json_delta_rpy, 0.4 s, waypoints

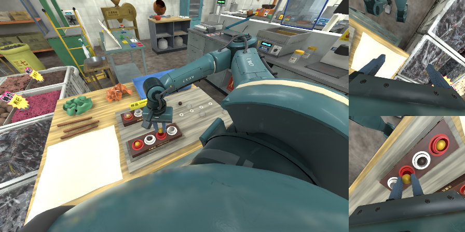R 339 -243 90, -1 0 -100, 77 64 -1, 23. L 337 246 245, 0 0 -100, 0 100 0, 110. Base. Head -47 47. Camera 83 -58 509, 46 -50 -73, -73 -68 0

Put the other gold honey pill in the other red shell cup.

{"right": {"position": {"x": 1.1, "y": 0.8, "z": -17.0}, "grip": 0.20}, "left": {"position": {"x": 0.1, "y": 0.0, "z": -0.1}}}
